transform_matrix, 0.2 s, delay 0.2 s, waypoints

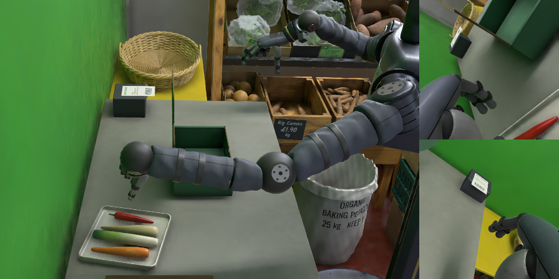R 490 -301 181, 20 4 -98, 96 20 21, 96, tips 15 -12 123, 23 106 124, 6 107 126, -10 40 66, -21 39 60. L 660 410 107, 30 -5 -95, -16 98 -10, 39, tips 15 -21 124, 24 -75 125, 6 -76 125, -10 -40 66, -21 -39 60. Base. Camera 195 1449 954, 22 -82 -52, -96 -29 5
right matrix: -0.204 0.958 0.204 0.490 0.979 0.199 0.041 -0.301 -0.001 0.208 -0.978 0.181; gripper: 0.096; thumb: 0.015 -0.012 0.123; index: 0.023 0.106 0.124; middle: 0.006 0.107 0.126; ring: -0.010 0.040 0.066; little: -0.021 0.039 0.060
left matrix: -0.942 -0.155 0.296 0.660 -0.179 0.982 -0.053 0.410 -0.283 -0.103 -0.954 0.107; gripper: 0.039; thumb: 0.015 -0.021 0.124; index: 0.024 -0.075 0.125; middle: 0.006 -0.076 0.125; ring: -0.010 -0.040 0.066; little: -0.021 -0.039 0.060
base: 0.000 0.000 0.000

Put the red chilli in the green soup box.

right matrix: -0.204 0.958 0.203 0.490 0.979 0.199 0.046 -0.301 0.004 0.208 -0.978 0.181; thumb: 0.016 -0.012 0.123; index: 0.024 0.106 0.124; middle: 0.006 0.106 0.125
left matrix: -0.941 -0.155 0.301 0.660 -0.179 0.982 -0.054 0.412 -0.287 -0.105 -0.952 0.089; gripper: 0.028; thumb: 0.015 -0.026 0.125; index: 0.024 -0.068 0.126; middle: 0.006 -0.069 0.125; ring: -0.010 -0.040 0.065; little: -0.021 -0.039 0.059
base: 0.000 0.000 -0.001
